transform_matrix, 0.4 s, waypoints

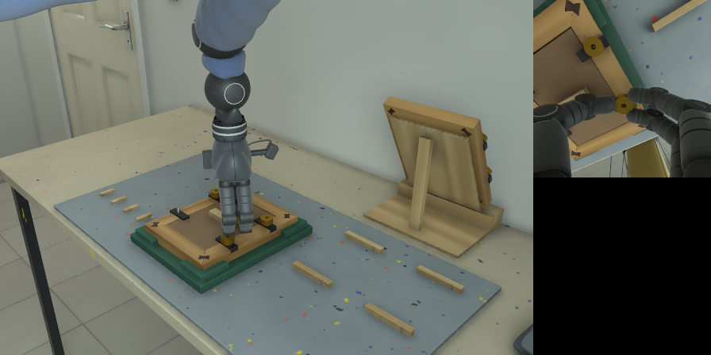R 698 -239 88, 0 -1 -100, -54 -84 1, 14, tips 0 -20 158, 15 16 160, -15 17 160. Base. Camera 154 -921 614, 61 66 -44, 73 -68 -1
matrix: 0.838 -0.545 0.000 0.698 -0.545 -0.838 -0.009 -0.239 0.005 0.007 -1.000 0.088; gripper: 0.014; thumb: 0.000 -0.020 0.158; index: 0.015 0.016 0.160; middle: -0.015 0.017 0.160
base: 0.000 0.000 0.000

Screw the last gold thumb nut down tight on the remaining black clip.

matrix: 0.988 0.155 -0.003 0.687 0.155 -0.988 -0.005 -0.176 -0.004 0.005 -1.000 0.087; gripper: 0.001; thumb: 0.000 -0.016 0.156; index: 0.015 0.013 0.159; middle: -0.015 0.013 0.158
